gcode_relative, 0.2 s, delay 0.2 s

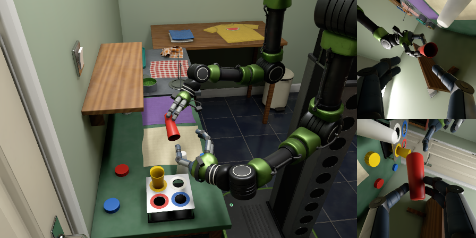R 498 13 190, 50 85 -15, -28 32 91, 25, tips 0 -21 145, 12 22 147, -12 20 146. L 447 152 194, 24 -97 8, 88 19 -44, 65, tips 0 42 146, 12 -40 147, -12 -41 147. Base. Camera 563 869 800, -9 -81 -58, -99 12 -1

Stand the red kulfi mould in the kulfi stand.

T1 G91 G1 X-7.7 Y7.7 Z3.6 A4.9 B0.9 C0.2 S10.5
T2 G91 G1 X-2.0 Y-2.4 Z0.2 A-0.1 B-0.3 C-0.7 S65.2
